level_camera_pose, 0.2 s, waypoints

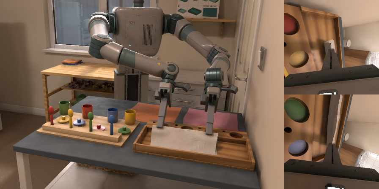R 83 437 969, -18 68 -71, -17 -74 -66, 2. L 266 438 920, -19 68 -71, -16 -74 -66, 2. Base. Camera 505, 1 30 95, 100 -3 0
R521609492482568429483426434002 L566609480481568429484426434002 B500500500

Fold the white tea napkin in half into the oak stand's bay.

R522613496482570431483429432000 L567613484482570431483429432000
